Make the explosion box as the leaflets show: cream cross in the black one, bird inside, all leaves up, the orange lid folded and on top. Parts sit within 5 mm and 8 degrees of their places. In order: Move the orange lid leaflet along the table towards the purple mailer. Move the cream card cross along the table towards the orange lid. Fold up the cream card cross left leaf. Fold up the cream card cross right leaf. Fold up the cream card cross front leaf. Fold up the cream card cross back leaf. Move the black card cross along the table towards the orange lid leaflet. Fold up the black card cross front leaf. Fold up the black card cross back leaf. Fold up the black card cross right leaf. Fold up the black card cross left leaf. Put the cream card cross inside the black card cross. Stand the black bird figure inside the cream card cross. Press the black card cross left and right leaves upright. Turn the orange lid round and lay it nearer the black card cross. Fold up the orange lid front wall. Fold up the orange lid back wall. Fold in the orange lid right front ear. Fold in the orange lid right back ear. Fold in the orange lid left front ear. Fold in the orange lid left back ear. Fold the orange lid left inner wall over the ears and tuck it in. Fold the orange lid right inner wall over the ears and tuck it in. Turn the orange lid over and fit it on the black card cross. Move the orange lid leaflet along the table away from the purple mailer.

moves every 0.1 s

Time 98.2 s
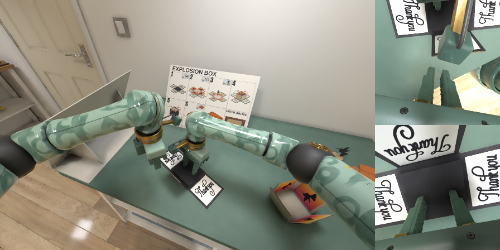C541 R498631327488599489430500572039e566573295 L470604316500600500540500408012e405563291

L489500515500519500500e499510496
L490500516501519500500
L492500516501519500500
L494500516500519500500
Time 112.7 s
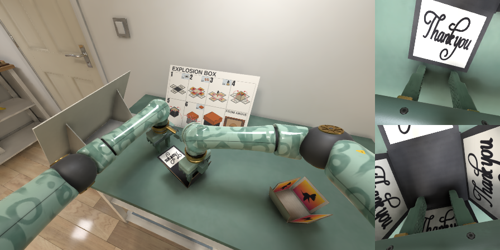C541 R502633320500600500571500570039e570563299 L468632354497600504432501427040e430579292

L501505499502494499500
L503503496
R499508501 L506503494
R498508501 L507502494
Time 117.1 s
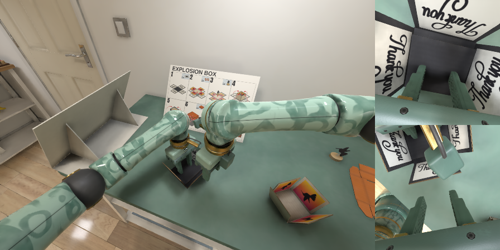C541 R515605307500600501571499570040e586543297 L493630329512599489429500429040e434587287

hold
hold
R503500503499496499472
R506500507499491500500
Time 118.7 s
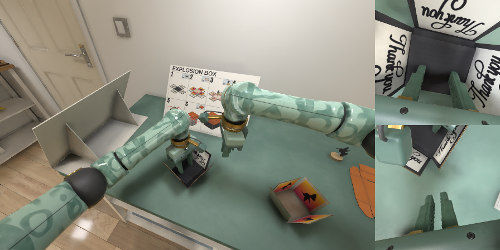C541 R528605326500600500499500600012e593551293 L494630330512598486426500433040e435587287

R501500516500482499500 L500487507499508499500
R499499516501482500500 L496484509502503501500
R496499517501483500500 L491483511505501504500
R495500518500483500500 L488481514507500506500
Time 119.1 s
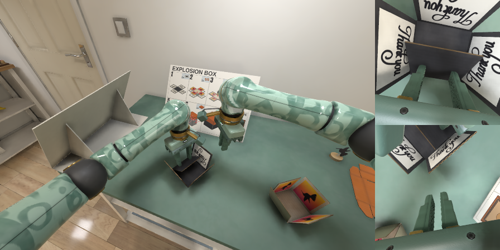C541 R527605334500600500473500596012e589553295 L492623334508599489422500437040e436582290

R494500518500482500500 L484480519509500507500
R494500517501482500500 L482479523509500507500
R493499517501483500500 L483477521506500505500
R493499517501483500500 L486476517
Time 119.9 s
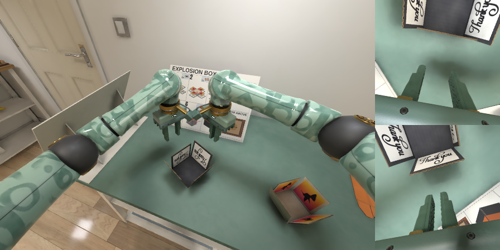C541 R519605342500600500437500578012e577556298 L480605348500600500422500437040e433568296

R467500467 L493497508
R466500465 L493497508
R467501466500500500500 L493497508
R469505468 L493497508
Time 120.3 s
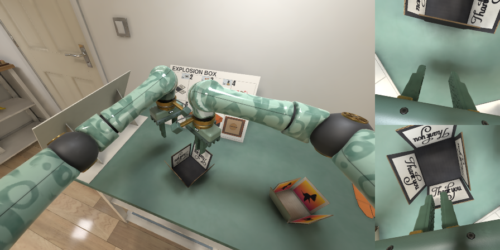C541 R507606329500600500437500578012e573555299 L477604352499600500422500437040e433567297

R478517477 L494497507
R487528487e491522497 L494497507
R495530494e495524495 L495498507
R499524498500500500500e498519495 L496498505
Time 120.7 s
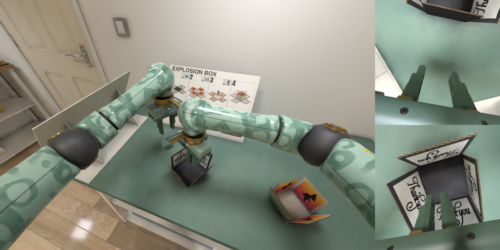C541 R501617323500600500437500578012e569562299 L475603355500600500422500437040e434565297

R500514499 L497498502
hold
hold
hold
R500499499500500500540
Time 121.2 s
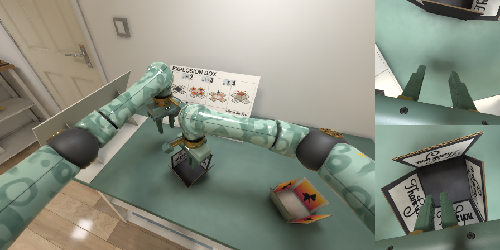C541 R501619323500600500437500578012e568565298 L474603356500600500422500437040e434565297

R500499499500500500540
R500500500500500500540
R500500500500500500540
R500500499500500500540
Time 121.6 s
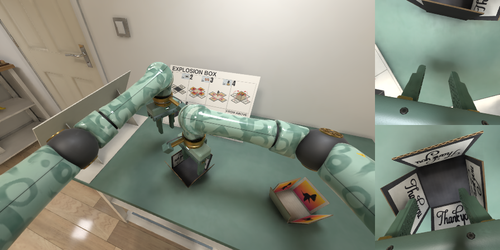C541 R501619323500600500437500578085e568565298 L474603356499600500422500437040e434565297

R500499499500500500525
hold
hold
hold
R498500503
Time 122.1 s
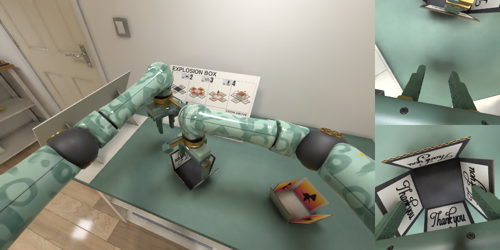C541 R501619323500600500437500578110e568565298 L474603356499600500422500437040e434565297

R495500505
R494499506
R494499507
hold
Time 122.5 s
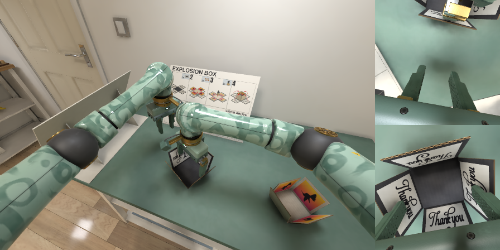C541 R498619325500600500437500578110e565565298 L474603356499600500422500437040e434565297

hold
hold
R500499500501500500480
hold
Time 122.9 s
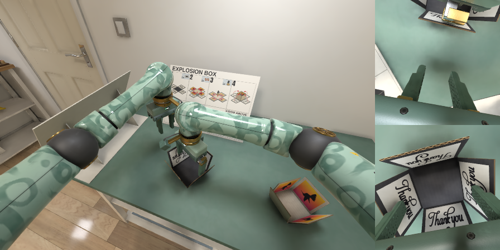C541 R498619326500600500437500578102e565565299 L474603356499600500422500437040e434565297

R500499499500500500500
hold
R500497499
R500485500
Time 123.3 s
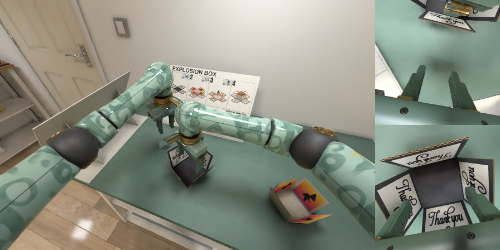C541 R498618326500600500437500578090e565564299 L474603356499600500422500437040e434565297

R500472500
R500465499
R500466499
R500479499
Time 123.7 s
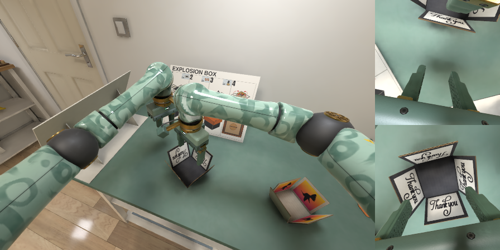C541 R498605326500600501437499578090e566556301 L474603356499600500422500437040e434565297

R500492499
hold
hold
R509500497500501500508 L492497490500496500500
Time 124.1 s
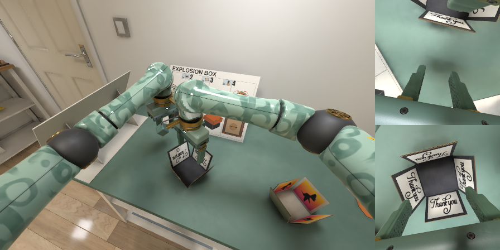C541 R498604325500600500437500578092e566554301 L474603355500600500423500437040e434565297

R520500494500503500500 L483495480500492500500
R531499490500504500500 L474493470500488500500
R537499488500505500500 L468492463500485500500
R540499488500505500500 L465492459499484500500
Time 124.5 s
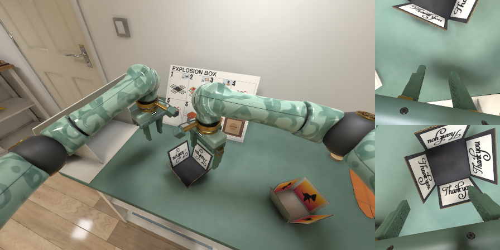C541 R512604322500600501442499582098e578554298 L462600342499600502436501424040e416567294

R541500488499505500500 L465493459498484500500
R541500488499505500500 L466492459498484500500e451492480
R541500487499506500500 L465492459498484500500
R540499487500505499500 L466492459498484500500
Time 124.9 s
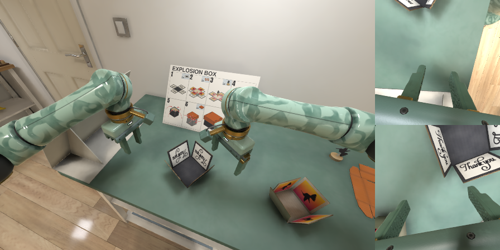C541 R529604317499600501449499586098e594553292 L448597326500600501455501411040e395564286

R540499488500505499500e534501478 L466492459498484500500
R541499488499505500500 L465491459499484500500
R542500488499506500500 L465491460499484500500
R541499488500506499500 L464491460499484500500
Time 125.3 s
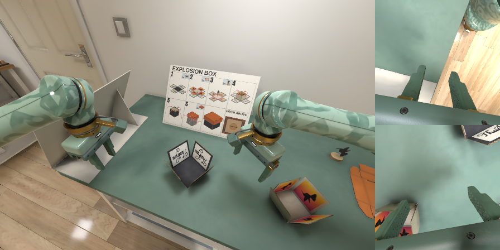C541 R546604312500600501456499590098e609553281 L434593309500600501476501403040e377558272

R540499488500505499500 L463493462498484500500
R540499488499505500500 L460495466498484500500
R541500488499505500500 L456496470499483500500
R541500487500505499500 L453497475499482500500
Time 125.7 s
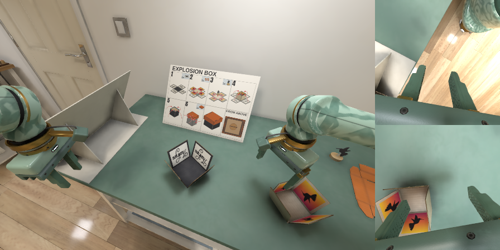C541 R563603307500600500462499593098e621551268 L417592296500600501500501400040e364551252

R540499488500505499500 L451498479499483500500
R540500488500505500500 L450499482499483501500
R540500488500505500500 L450499482500483501500
R541499488500505499500 L450499482500483501500
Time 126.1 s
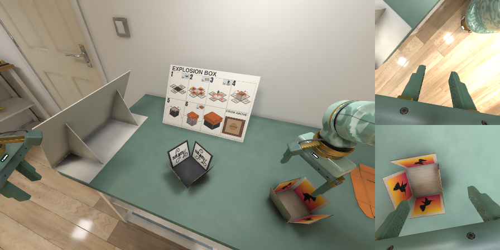C541 R580603302500600501469499595098e630549252 L396591288500600500525500403040e358542230

R540499488499505499500 L451499482500484500500
R534500490500505500500 L458500485500486500500
R526500492500504500500 L468500489500489501500
R515500495 L482500493500494501500
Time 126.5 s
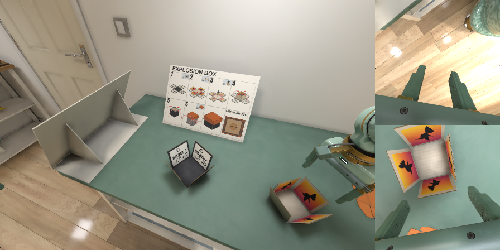C541 R593603298500600501475499597098e633545239 L380591282500600500542500409040e358534214

hold
L499500500
hold
R500502500
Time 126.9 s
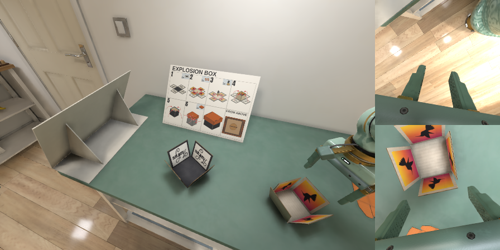C541 R593603298500600500475500597098e634545238 L379591282500600500543501410040e359534213

R499514499500501500500
R498528499
R498534499
R499531499
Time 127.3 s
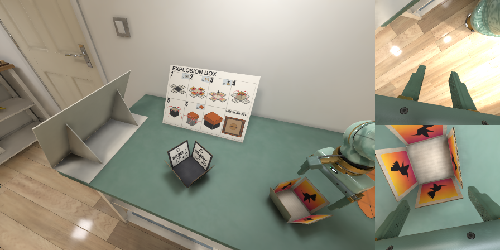C541 R592615298500600500476500597098e633547239 L380591282499600500543501410040e359534213

R500519500
hold
R500500499
hold
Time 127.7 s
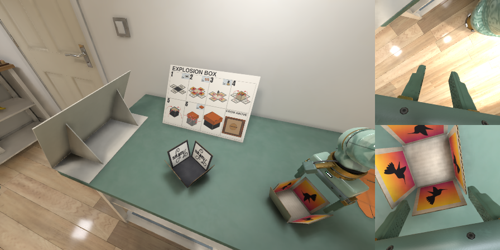C541 R592618298500600500476500597098e633548240 L380591282499600500543501410040e359534213

R500500500500500500478
R500499500
hold
hold
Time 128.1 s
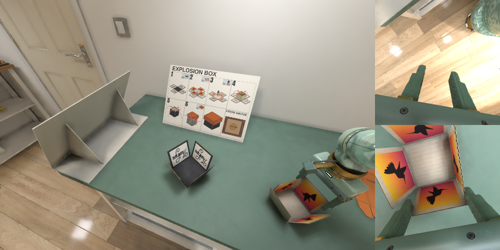C541 R592618298500600500476500597083e633548240 L380591282499600500543501410040e359534213

R500498500
R500489500
R500478500
R500467499
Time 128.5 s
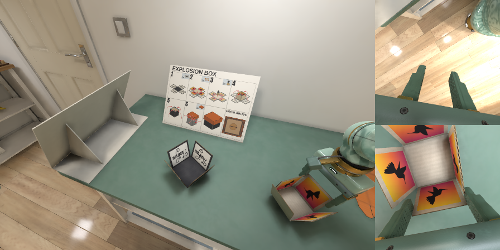C541 R592612298500600501476499597083e633547239 L380591282499600500543501410040e359534213

R500461499
R500458499
R500458500
R500463500
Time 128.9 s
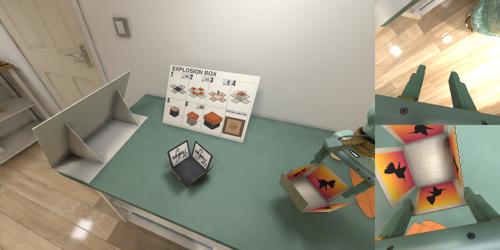C541 R592594298500600501476499597083e634544238 L380591282499600500543501410040e359534213

R500472500
R500485500
R500495500
hold
hold
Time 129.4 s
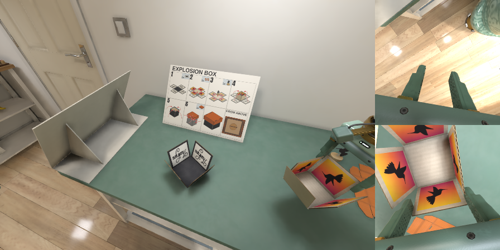C541 R592589298500600500476500597083e634543239 L380591282499600500543501410040e359534213

R487499502500505500500
R474499505500510500500
R461500508500514500500
R453500510500517501500e486501541
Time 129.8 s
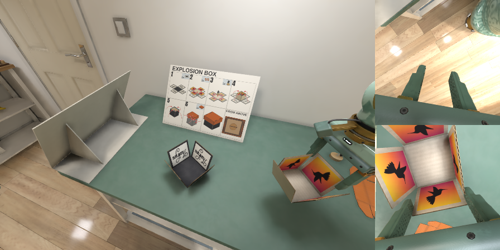C541 R583589300501600500489500599083e631545248 L380591282499600500543501410040e359534213

R450500510500519501500
R450499510500519501500
R450500510500519501500
R450499510500519501500
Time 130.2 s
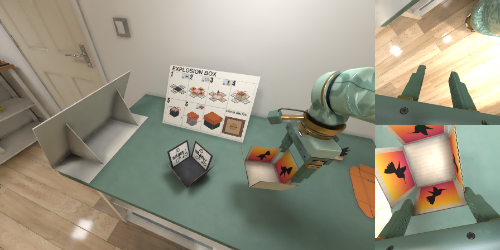C541 R562589304500600500516500599083e622544267 L380591282499600500543501410040e359534213

R450499510500519501500
R449499511500519501500
R449500511500519501500
R449500510501519501500
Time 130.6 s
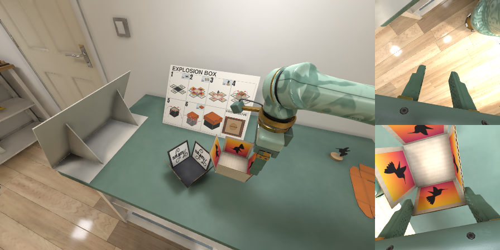C541 R541589309500600499543500590083e608541283 L380591282499600500543501410040e359534213

R449499510501519501500
R449499510500519501500
R450499511500518501500e456493523
R452500510501518501500e457495519
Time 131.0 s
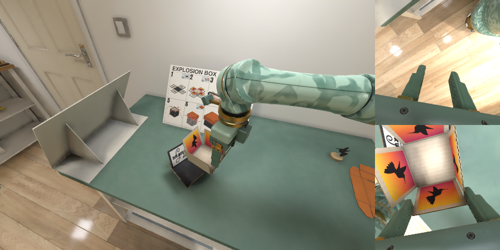C541 R519589313501600499565500576083e589537295 L380592282499600500543501410040e359534213

R458499509501516501500e462495514
R467499507501513501500e468496510
R482499504500507501500
hold
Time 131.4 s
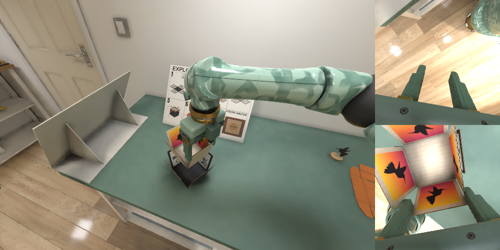C541 R506589316501600500578499562083e576535300 L380592282499600500543501410040e359534213

hold
hold
R501511501
R501523503501500500500
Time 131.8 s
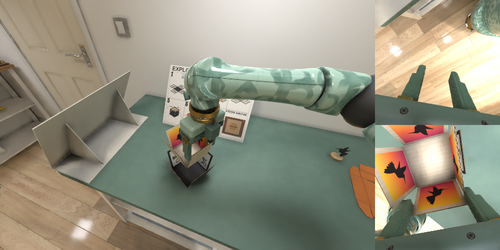C541 R506590316500600500578500562083e576536300 L380591282500600500543501410040e359534213

R501534503
R501539501
R501542499
R501539499
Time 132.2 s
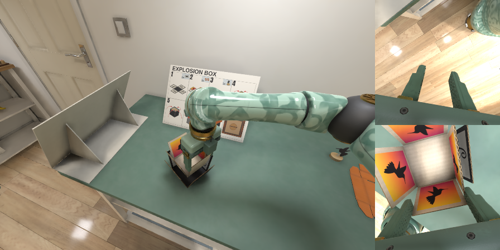C541 R506606317500600500578500562083e576547300 L380591282499600500543501410040e359534213

R501532499
R501522498
R501513498
R501508498
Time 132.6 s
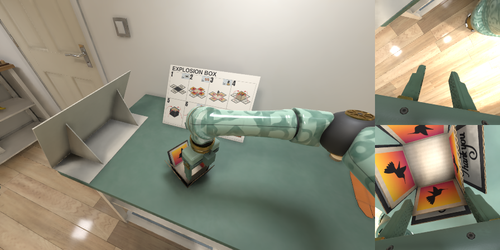C541 R506617316500600500578500562083e576554299 L380591282499600500543501410040e359534213

hold
hold
R500500500
hold
R500500500500500500510
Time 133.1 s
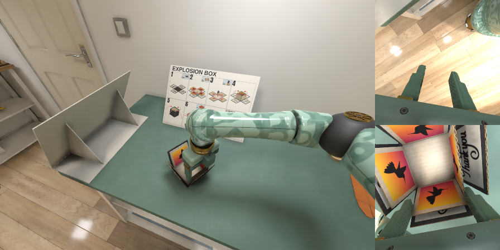C541 R506618316500600501578500562083e576555299 L380591282499600500543501410040e359534213

R500500500500500500508
R500497500
R500484499e502493501
R500470499e501484502
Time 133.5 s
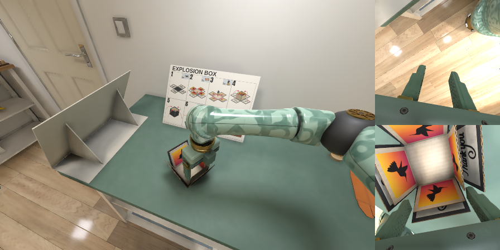C541 R506613316500600501578500562091e576553299 L380591282500600500543501410040e359534213

R500463499
R500464500
R500478500
R500492499
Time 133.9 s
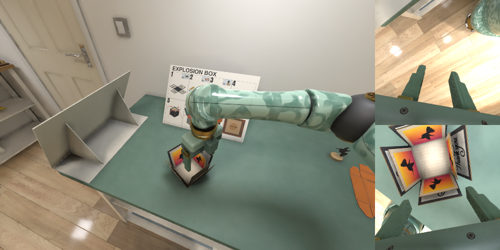C541 R506602316500600501578499562091e577545300 L380591282499600500543501410040e359534213

hold
hold
R514500502500499500474
R529500504
R543501506500498500500
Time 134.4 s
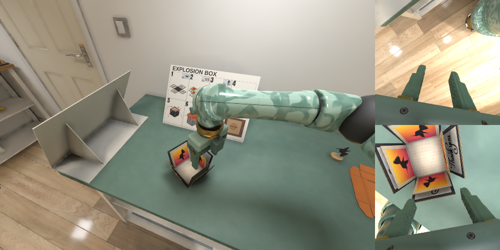C541 R512602317500600501578499563065e582545298 L380591282500600500543501410040e359534213

R551501506500497500500
R554501507500497500500
R555501507499497500500
R555501507499497499500
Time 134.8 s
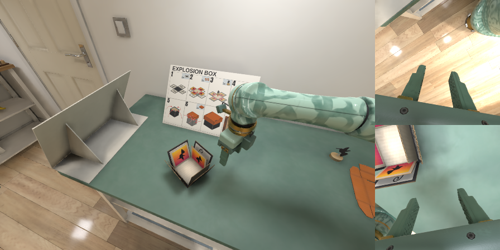C541 R534603320499600500575500566065e600546289 L380591282500600500543501410040e359534213

R555500507500497499500
R554500506
R554501506500498500500
R555501507500497500500
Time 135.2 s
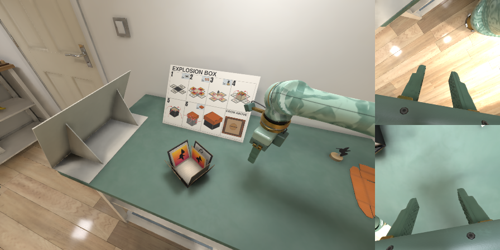C541 R557603323499600500572500569065e613547278 L380591282500600501543501410040e359534213

R556501507500497499500
R555501507500497499500
R554500507500497499500
R555500507500497499500
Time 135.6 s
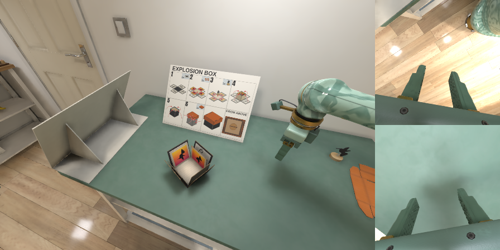C541 R580603326499600500569500572065e622548267 L380591282500600500543501410040e359534213

R555501507500498499500
R554501506500498500500
R555501507500497500500
R554500507501497499500
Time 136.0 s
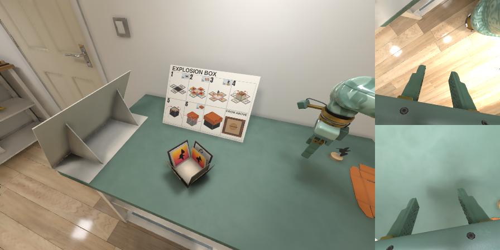C541 R600604329499600499567501575065e626548261 L380591282500600500543501410040e359534213

R555500507501497499500
R554501506500497499500
R554501507
R554501508500498499500
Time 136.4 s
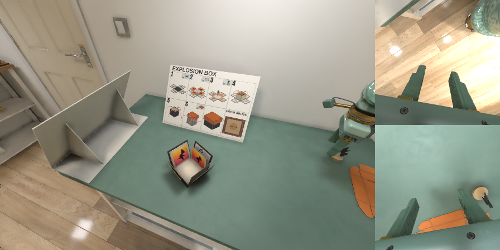C541 R626604333499600499563501578065e626549261 L380591282500600501543501410040e359534213

R552500507501497499500
R544500506501497499500
R535500505
R519500504
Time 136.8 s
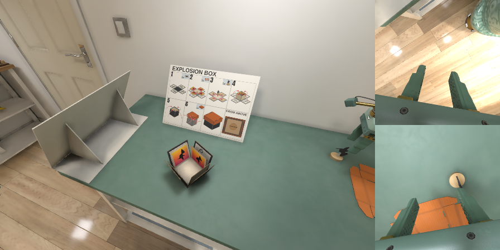C541 R645605335499600500560501580065e622549267 L380591282499600501543501410040e358534213

hold
R500499501
R499499500500500500500
hold
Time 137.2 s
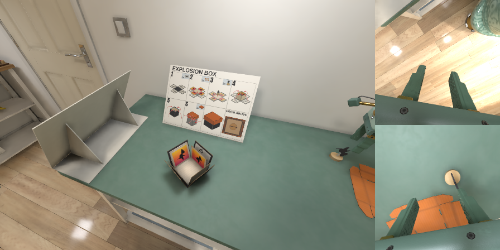C541 R647605335500600500560500580065e621549268 L380591282499600500543501410040e359534213

hold
hold
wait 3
R499500500
hold
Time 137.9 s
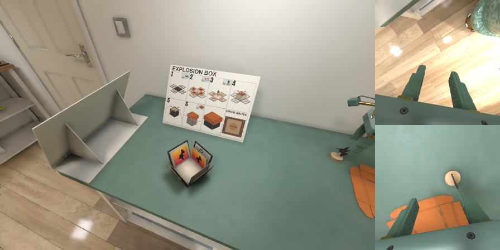C541 R647605336500600500560500580065e621549268 L380591282499600500543501410040e359534213

hold
hold
B499499501
B496493504
L500499499 B491485509
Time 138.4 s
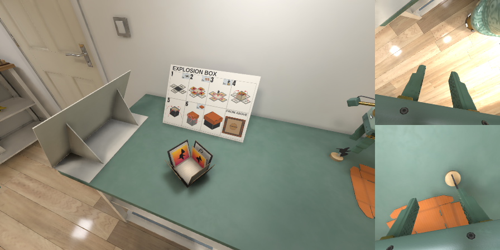C541 R647604336500600500560500580065e622549268 L380592282500600500543500410040e359534213

B486477513
B482471517
B479465520
B477461522
